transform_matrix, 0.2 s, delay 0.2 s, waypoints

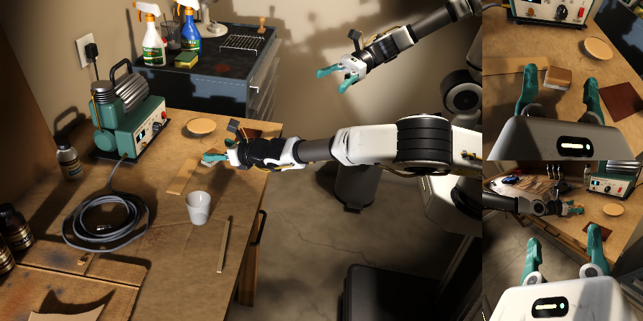R 426 -44 1105, 68 67 -29, 72 -69 10, 72. L 686 129 948, 87 -37 -34, -39 -92 0, 72. Camera 449 905 1500, 18 -79 -59, -97 -24 2
right matrix: 0.135 0.717 0.684 0.426 0.278 -0.690 0.668 -0.044 0.951 0.099 -0.293 1.105; gripper: 0.072
left matrix: 0.313 -0.388 0.867 0.686 -0.129 -0.922 -0.366 0.129 0.941 0.002 -0.338 0.948; gripper: 0.072

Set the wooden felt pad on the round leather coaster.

right matrix: 0.135 0.717 0.684 0.428 0.277 -0.690 0.669 -0.044 0.951 0.099 -0.292 1.105
left matrix: 0.311 -0.394 0.865 0.708 -0.133 -0.919 -0.371 0.122 0.941 0.001 -0.338 0.924
